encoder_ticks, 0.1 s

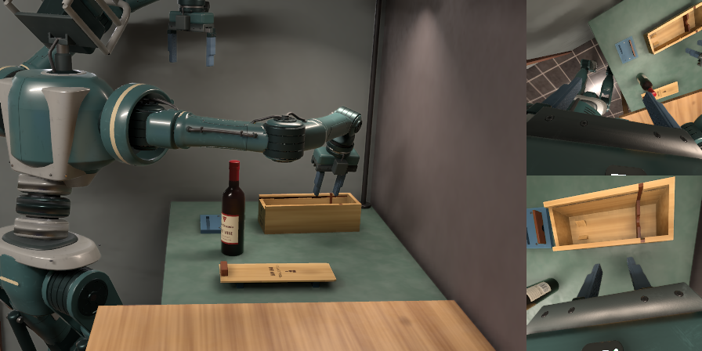R joints 87 75 -88 78 -74 79 -47, 482 -468 974, 16 28 -95, 76 -65 -7, 45. L joints 134 -12 -84 54 129 -110 76, 347 -123 1295, 0 0 -100, 0 -100 0, 110. Torso joints 405. Base. Camera -1060 -1216 1486, 82 50 -27, 53 -85 3
3038,2903,1047,2939,1203,2948,1509,45,3570,1906,1095,2659,3512,796,2910,110,405,0,0,2048

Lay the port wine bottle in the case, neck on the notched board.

3003,3013,1068,3011,1313,2916,1409,81,3570,1907,1095,2660,3512,796,2910,110,405,0,0,2048
